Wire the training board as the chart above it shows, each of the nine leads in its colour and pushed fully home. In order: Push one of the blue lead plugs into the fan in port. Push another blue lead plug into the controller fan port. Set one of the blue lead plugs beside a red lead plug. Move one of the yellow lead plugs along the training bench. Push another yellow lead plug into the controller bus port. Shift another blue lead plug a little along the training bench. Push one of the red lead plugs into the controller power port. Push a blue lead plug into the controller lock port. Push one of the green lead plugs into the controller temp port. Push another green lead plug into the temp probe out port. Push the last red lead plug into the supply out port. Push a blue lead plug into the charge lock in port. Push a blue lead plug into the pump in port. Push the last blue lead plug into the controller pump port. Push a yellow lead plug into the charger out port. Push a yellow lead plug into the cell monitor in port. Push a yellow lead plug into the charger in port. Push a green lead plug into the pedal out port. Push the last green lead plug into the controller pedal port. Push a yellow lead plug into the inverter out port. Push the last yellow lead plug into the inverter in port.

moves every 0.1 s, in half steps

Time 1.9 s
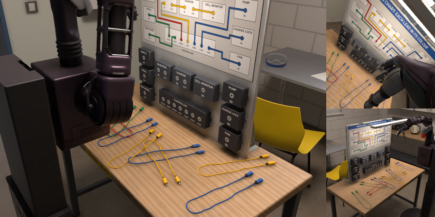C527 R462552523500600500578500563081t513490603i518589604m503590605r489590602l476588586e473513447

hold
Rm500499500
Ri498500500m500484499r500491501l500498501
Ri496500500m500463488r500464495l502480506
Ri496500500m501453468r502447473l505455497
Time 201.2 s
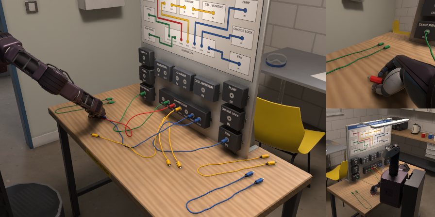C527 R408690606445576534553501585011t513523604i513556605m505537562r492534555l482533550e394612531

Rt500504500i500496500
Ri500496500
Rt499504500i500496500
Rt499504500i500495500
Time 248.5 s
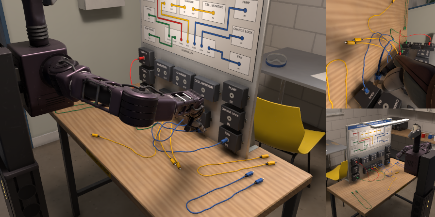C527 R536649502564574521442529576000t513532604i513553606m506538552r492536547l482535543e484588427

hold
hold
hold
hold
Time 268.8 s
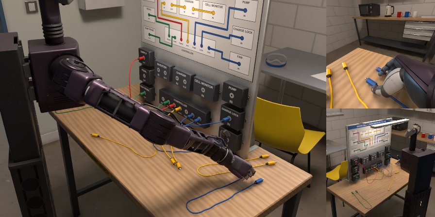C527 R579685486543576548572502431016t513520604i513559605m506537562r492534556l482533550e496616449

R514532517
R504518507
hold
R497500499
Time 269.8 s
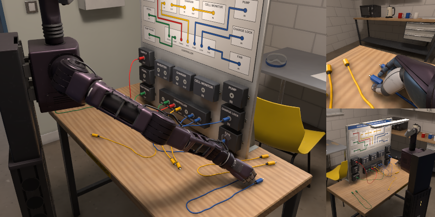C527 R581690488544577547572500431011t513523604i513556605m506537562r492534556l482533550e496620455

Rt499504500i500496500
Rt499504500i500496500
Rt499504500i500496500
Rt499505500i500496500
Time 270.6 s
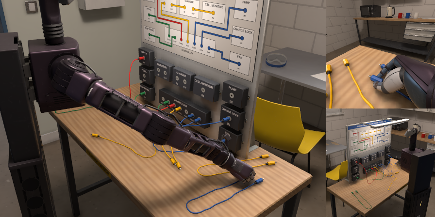C527 R581690488544577547572500431002t513529604i513551605m506537560r492534554l482533549e496620455

Rt500508497i501491497m500500497l501500498
Rr500500498l500500498
R496496501m500500497r500500498l500500498
R494494500r500500498l500500498
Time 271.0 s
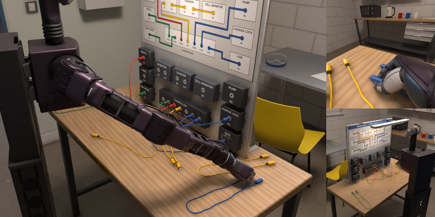C527 R581690488544577547572500431003t513528604i513551605m506537557r492534551l483533546e496620455

R492488496
R487484493t501509498m500500498r500500498l500501498
R481474487
R473464481
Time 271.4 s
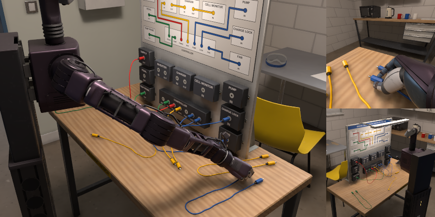C527 R578686486544577546572500431003t513528604i513551605m506537555r492534549l482534544e495618451

R462448472503498503500m500501498r500501498l500501499
R451434463506498506500t502511496i502489496
R443422457509498510500t502513495i503486495
R439418458512500513500t502516494i503484493r499501499l500501499
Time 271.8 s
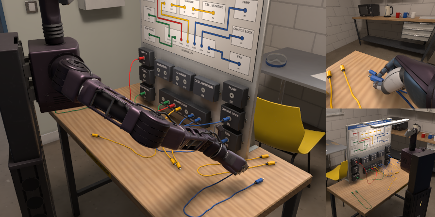C527 R569673478541576550572506431003t513529604i514551605m506538553r492535548l482535543e491609435

R441416464515500516500t502517493i503482492
R442412474518502517500t502519492i503480491
R444408494517504516500t502520492i503479491r500501500
R448406514515504516500
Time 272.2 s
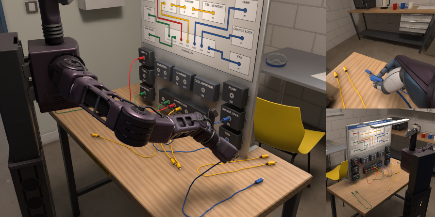C527 R557656475534574557569521431002t513529604i513550605m506538553r491536547l482535543e482598421

R454408533513506515500
R460408546513508515500
R462410552512508513500
R462410554514508512500e511472507
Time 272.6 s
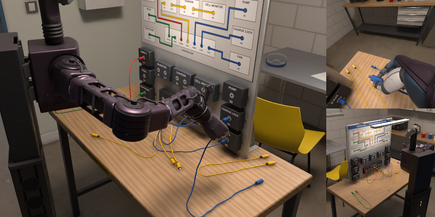C527 R549638483531572562563533430002t513529604i513550605m506538553r492536547l482535542e480593419

R460408554514508512500
R463412556512508511500
R473428561506508506500
R487450565501508502500
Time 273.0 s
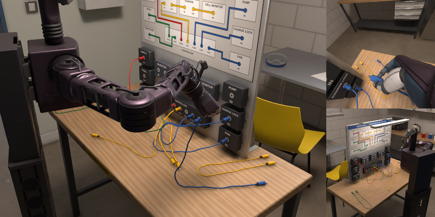C527 R543624492530570565557541429002t513529604i513550605m506538553r492536547l482535542e484588422

R507484556497506497500
R521512542494502495500t502513495i503485494
R519518521494500495500t501507498i501491497
hold
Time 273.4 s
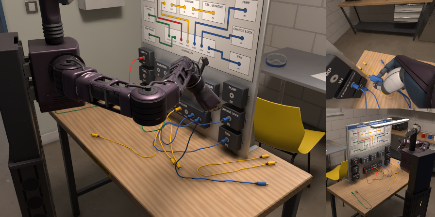C527 R546624500534571562557537427003t513529604i513551605m506538553r492536547l482535542e490589430

hold
hold
hold
hold
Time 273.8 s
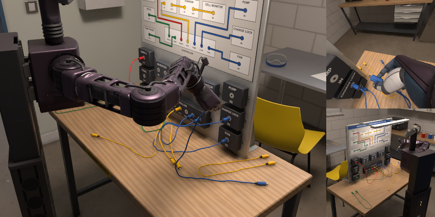C527 R546623500534571562557537427004t513528604i513551605m506538553r492536547l482535542e491589430

hold
R498500501
hold
hold
hold
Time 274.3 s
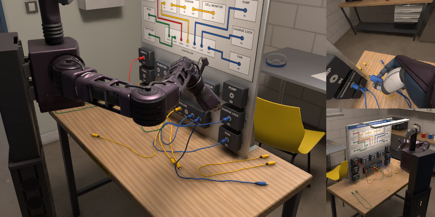C527 R546624500534571562557537427004t513528604i513551605m506538553r492536547l482535542e490589430

R515498529500498500500t502509497i502490496e517490520
R529498554500494500500t502510497
R537498566500492500500t502512497i502488496
R536500560498492501500t501514496i502486495
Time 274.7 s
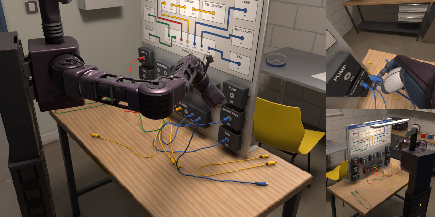C527 R551624508532571563559537428003t514529604i513551605m506538553r492536547l482535542e495588437

R533498551500492500500t501512496i502487496
R528498542500492500500t501513495i502485494
R521498535500492500500t502516494i503482493
R519498528500494500500t502514495i503484494
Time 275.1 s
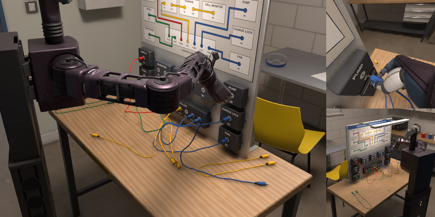C527 R558624518527572564563537432002t514529604i513551605m506538553r492536547l482535542e499588445

R515498521500496500500t501510497i502488496
R510498512
R507498508
R504498507
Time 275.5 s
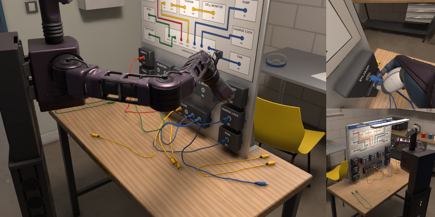C527 R560624520526572565564538433003t513529604i513551605m506538553r492536547l482535542e501588448

R503498510
R504498511t502512496i502486495
R504498513t503515495i503484494
R504496513t503517493i503481492
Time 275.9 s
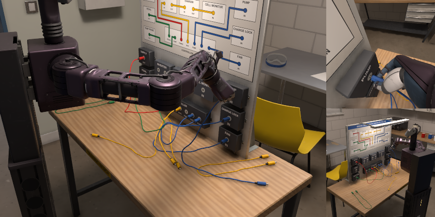C527 R561624520526572565564538433003t512529604i513551605m506538553r492536547l482535542e501588450

R505496515t504520492i504479490
R505496517t504522490i505476488
Rt504524489i505474486
hold
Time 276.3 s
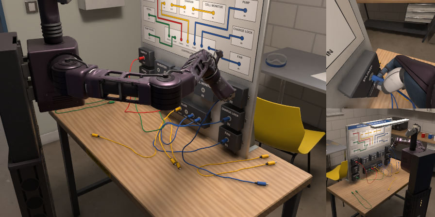C527 R561623521526572564563537432002t513530604i513551605m506538553r492536547l482535542e502588451

R504498513i505474487
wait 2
R502500508t502512496i502486495
R501500502t500499500i500499500e496492489
R500504500499506498500t500498500i500502500
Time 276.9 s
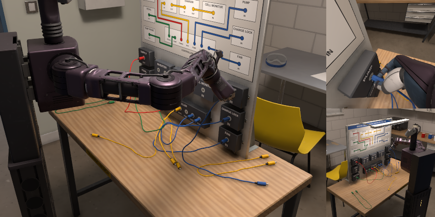C527 R561623521526572564564537432003t512530604i513552605m506538553r492536547l482535542e501588451

R497508499499516498500t500496500i500504500
R481506487500520500500
R465502475500520500500i500502500
R470498478500514500500t500497500m500499502r500500501l500499501
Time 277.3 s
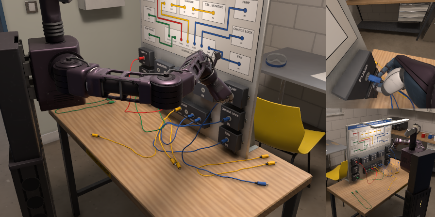C527 R559625519534572561556537426008t512526604i513556605m506538553r492536547l482535542e501588449

R484498490m500499503
Rt500497500m500499504r500499504
Rm499500505r500500503l501499504
Rm499500503r500499505l500499503
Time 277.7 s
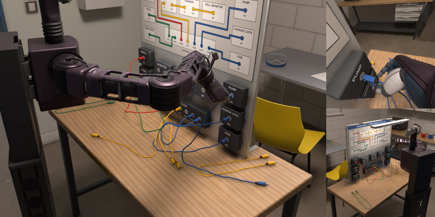C527 R557625517535572560553537424011t512523604i513556605m506537557r492535550l482534544e501588448

hold
Rt501503500i500496500m500500504r500498504l500499504
R495498504t501503501
R494500506t500503501i500496500e499494498
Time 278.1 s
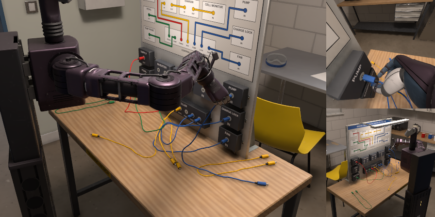C527 R557624517535572560553537424008t513525604i513553605m505537561r492533555l482533549e501588448

Rt500503500i500496500e499492498
Rt500505500i500496500
Rt500505500i500495500
R498498501t500504500i501495500
